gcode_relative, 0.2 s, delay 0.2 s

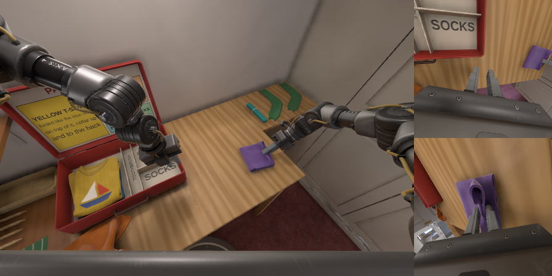R 550 -279 37, -17 65 -74, 19 -71 -68, 15. L 405 115 196, 12 -23 -97, 27 -93 25, 19. Base. Head 0 52. Camera 126 0 687, 62 0 -79, 0 -100 0

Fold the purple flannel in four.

T1 G91 G1 X1.3 Y-4.6 Z-0.9 A-4.9 B-1.2 C0.0 S15.0
